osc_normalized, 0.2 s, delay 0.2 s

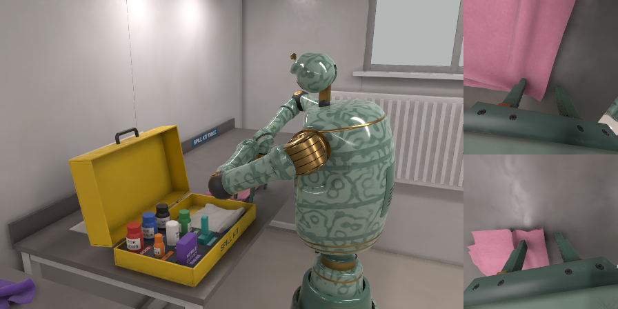R 405 -225 16, 10 0 -99, -99 -3 -10, 57. L 404 -63 15, 9 0 -100, -100 -4 -9, 57. Base. Camera -210 1314 667, 42 -86 -30, -90 -43 -1

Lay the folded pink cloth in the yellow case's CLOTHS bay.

[0.016, -0.001, -0.002, 0.000, 0.000, 0.000, 0.17, 0.016, 0.001, -0.002, -0.004, -0.003, -0.001, 0.18, 0.000, 0.000, 0.000]
